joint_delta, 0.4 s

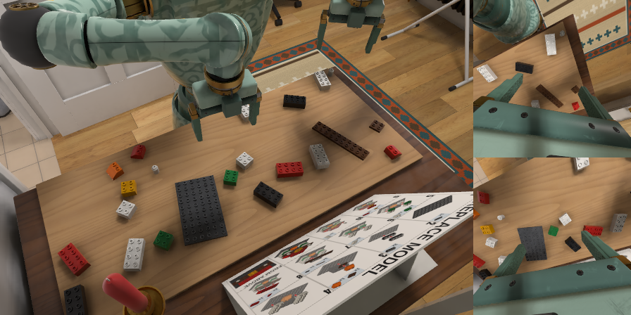R joints 128 39 -103 108 -105 106 -139, 483 -178 959, -1 0 -100, 13 99 0, 110. L joints 130 55 -98 128 145 -111 71, 403 200 975, 1 1 -100, 61 80 2, 110. Torso joints 200. Base. Camera 871 -371 1470, -50 28 -82, 49 87 0

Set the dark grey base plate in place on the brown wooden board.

R433568448452447433458500 L500499500500500500500500 B500500500
